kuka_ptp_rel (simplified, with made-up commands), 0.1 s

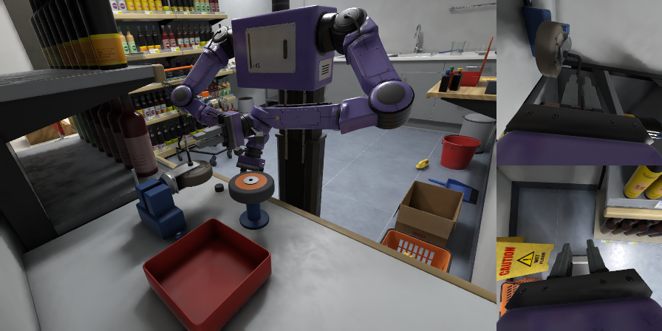R joints 50 20 66 108 -19 96 75, 319 -10 757, 50 2 -87, 13 -99 5, 30. L joints 46 40 94 119 -62 74 161, 526 29 1032, 96 -28 -4, 2 -5 100, 13. Torso joints 837. Base. Camera 912 505 1252, -69 -57 -45, -60 79 -8

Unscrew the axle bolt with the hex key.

L: PTP_REL {A1 4.86, A2 0.56, A3 -0.37, A4 2.25, A5 10.68, A6 1.56, A7 -10.26}
L: GRIP(9.2)
